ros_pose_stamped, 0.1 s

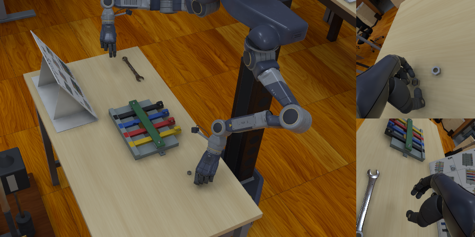R 444 -438 972, 0 0 -100, 36 93 0, 35, tips 14 22 124, 24 71 125, 7 71 126, -10 40 66, -22 39 59. L 374 356 847, 0 0 -100, -82 -58 0, 15, tips 18 -26 106, 17 -69 108, 6 -44 74, -10 -40 66, -21 -39 60. Base. Camera 1056 1321 2307, -36 -63 -69, -89 45 5
right_pose: {position: {x: 0.4437, y: -0.4383, z: 0.9724}, orientation: {x: 0.182, y: 0.983, z: 0.001, w: 0.001}}
right_gripper: {position: 0.0347}
right_thumb: {thumb_x: 0.0145, thumb_y: 0.0216, thumb_z: 0.1242}
right_index: {index_x: 0.0237, index_y: 0.0712, index_z: 0.1250}
right_middle: {middle_x: 0.0068, middle_y: 0.0713, middle_z: 0.1256}
right_ring: {ring_x: -0.0096, ring_y: 0.0402, ring_z: 0.0662}
right_little: {little_x: -0.0216, little_y: 0.0388, little_z: 0.0593}
left_pose: {position: {x: 0.3737, y: 0.3562, z: 0.8471}, orientation: {x: -0.888, y: 0.460, z: 0.000, w: 0.000}}
left_gripper: {position: 0.0154}
left_thumb: {thumb_x: 0.0176, thumb_y: -0.0257, thumb_z: 0.1063}
left_index: {index_x: 0.0171, index_y: -0.0686, index_z: 0.1077}
left_middle: {middle_x: 0.0063, middle_y: -0.0438, middle_z: 0.0743}
left_ring: {ring_x: -0.0101, ring_y: -0.0400, ring_z: 0.0657}
left_little: {little_x: -0.0213, little_y: -0.0389, little_z: 0.0596}
base: {forward: 0.0000, left: 0.0000, turn_left: 0.000}

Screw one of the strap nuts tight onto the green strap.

right_pose: {position: {x: 0.4436, y: -0.4382, z: 0.9724}, orientation: {x: 0.182, y: 0.983, z: 0.001, w: 0.000}}
right_thumb: {thumb_x: 0.0146, thumb_y: 0.0211, thumb_z: 0.1242}
right_index: {index_x: 0.0240, index_y: 0.0705, index_z: 0.1250}
right_ring: {ring_x: -0.0096, ring_y: 0.0402, ring_z: 0.0663}
right_little: {little_x: -0.0211, little_y: 0.0397, little_z: 0.0587}
left_pose: {position: {x: 0.3737, y: 0.3565, z: 0.8473}, orientation: {x: -0.888, y: 0.460, z: 0.000, w: 0.000}}
left_gripper: {position: 0.0086}
left_thumb: {thumb_x: 0.0176, thumb_y: -0.0308, thumb_z: 0.1063}
left_index: {index_x: 0.0181, index_y: -0.0636, index_z: 0.1077}
left_middle: {middle_x: 0.0062, middle_y: -0.0440, middle_z: 0.0748}
left_ring: {ring_x: -0.0094, ring_y: -0.0400, ring_z: 0.0657}
left_little: {little_x: -0.0210, little_y: -0.0389, little_z: 0.0602}
base: {forward: 0.0001, left: 0.0000, turn_left: 0.000}
